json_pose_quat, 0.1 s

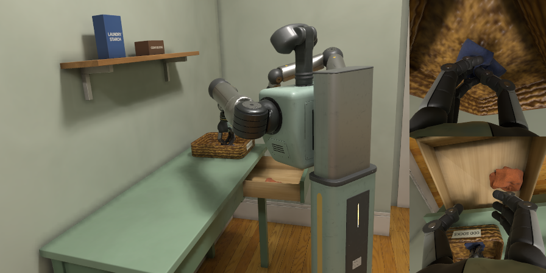R 455 -215 905, 0 0 -100, -56 83 0, 56, tips 0 -38 145, 23 36 147, 0 36 147, -23 35 147. L 698 -77 852, 21 -11 -97, 23 97 -6, 0, tips 0 3 142, 23 1 143, 0 -13 149, -23 1 144. Base. Camera -820 925 1362, 84 -48 -24, -51 -85 -8
{"right": {"position": [0.455, -0.215, 0.905], "rotation": [0.002, 0.295, -0.955, -0.001], "gripper": 0.056, "thumb": [0.000, -0.038, 0.145], "index": [0.023, 0.036, 0.147], "middle": [0.000, 0.036, 0.147], "ring": [-0.023, 0.035, 0.147]}, "left": {"position": [0.698, -0.077, 0.852], "rotation": [0.111, 0.113, 0.987, -0.041], "gripper": 0.000, "thumb": [0.000, 0.003, 0.142], "index": [0.023, 0.001, 0.143], "middle": [0.000, -0.013, 0.149], "ring": [-0.023, 0.001, 0.144]}, "base": [0.000, 0.000, 0.000]}

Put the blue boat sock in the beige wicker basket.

{"right": {"ring": [-0.023, 0.036, 0.147]}, "left": {"position": [0.697, -0.076, 0.853], "thumb": [0.000, -0.006, 0.138], "middle": [0.000, 0.002, 0.143], "ring": [-0.023, 0.000, 0.143]}}
